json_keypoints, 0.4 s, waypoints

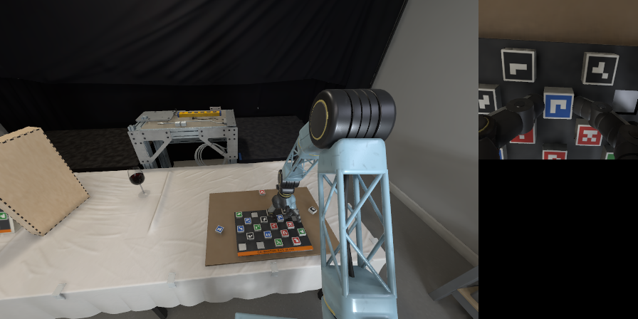R 627 34 789, 1 -1 -100, 17 -99 1, 29, tips 0 -27 175, 30 107 171, 0 25 178, -30 95 177. Base. Head 5 35. Camera 28 210 1584, 81 6 -58, 8 -100 0
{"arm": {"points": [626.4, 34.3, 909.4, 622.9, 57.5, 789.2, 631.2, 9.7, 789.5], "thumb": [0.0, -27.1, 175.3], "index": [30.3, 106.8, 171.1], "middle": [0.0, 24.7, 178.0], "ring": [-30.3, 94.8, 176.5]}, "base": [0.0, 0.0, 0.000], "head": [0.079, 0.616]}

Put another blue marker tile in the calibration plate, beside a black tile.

{"arm": {"points": [626.2, 34.6, 908.4, 622.4, 58.9, 788.2, 631.3, 8.2, 788.6], "thumb": [0.0, -29.3, 175.4], "index": [30.3, 105.6, 172.0], "middle": [0.0, 25.3, 177.8], "ring": [-30.3, 94.7, 176.6]}}
